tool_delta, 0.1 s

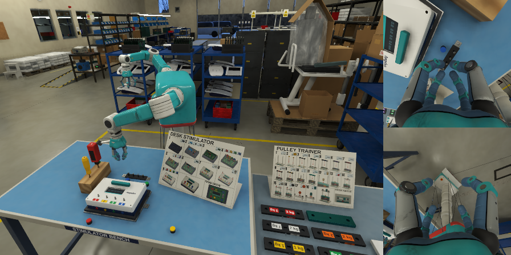R -535 478 1739, 1 100 0, 99 -1 15, 72, tips 0 -43 123, 43 0 123, 0 43 123, -43 0 123. L -392 645 935, -1 100 1, -89 -1 46, 17, tips 0 16 123, 15 0 124, 0 -15 123, -16 0 123. Base. Camera 800, -1 45 89, 100 2 0

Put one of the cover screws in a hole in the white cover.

R500499500500500500499t500500499i500500499m500501500r500500500 L496496507500500505499t500499500i501500499m500500500r500500500 B501500500
